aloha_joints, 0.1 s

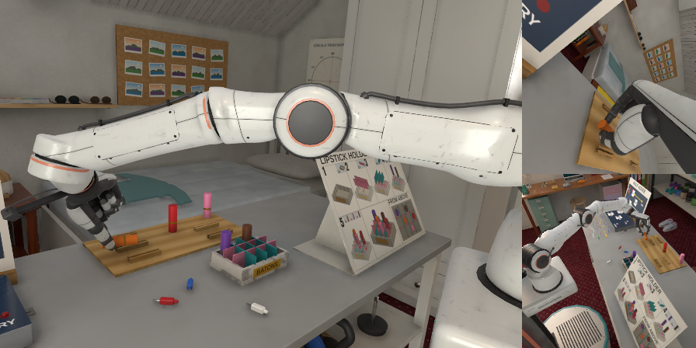R joints -22 77 32 -76 79 40, 866 124 63, -10 -43 -90, 88 -46 12, 7, tips 21 46 176, 22 85 177, 10 64 89, -14 61 80, -31 59 72. Torso joints 539. Base. Camera 182 628 432, 49 -84 -24, -86 -51 7
[-0.376, 1.348, 0.555, -1.327, 1.376, 0.701, 0.05, 0.021, 0.046, 0.176, 0.022, 0.085, 0.177, 0.010, 0.064, 0.089, -0.014, 0.061, 0.080, -0.031, 0.059, 0.072, 0.539, 0.000, 0.000, 0.000]

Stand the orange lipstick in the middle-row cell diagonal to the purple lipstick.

[-0.377, 1.255, 0.587, -1.323, 1.424, 0.630, 0.00, 0.022, 0.054, 0.174, 0.023, 0.078, 0.175, 0.010, 0.064, 0.089, -0.015, 0.062, 0.079, -0.031, 0.059, 0.072, 0.539, 0.000, 0.000, 0.000]
